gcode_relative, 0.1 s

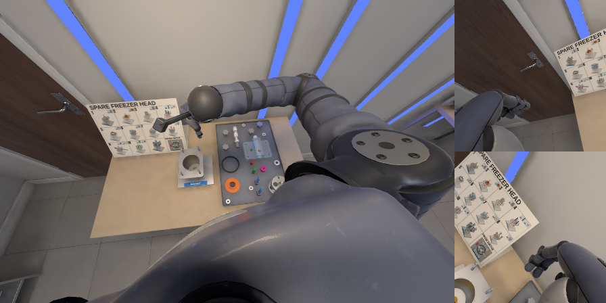R 440 -86 361, 1 0 -100, 100 2 1, 56, tips 15 12 125, 24 82 125, 6 82 125, -10 40 66, -21 40 59. L 415 449 536, 0 0 -100, -100 0 0, 96, tips 15 12 123, 21 -106 124, 4 -106 125, -13 -107 122, -28 -104 102. Base. Head -29 62. Camera 106 -31 791, 41 -22 -89, -48 -88 0

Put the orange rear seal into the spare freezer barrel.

T1 G91 G1 X-13.8 Y-5.9 Z-16.4 A0.0 B0.0 C0.0 S56.2
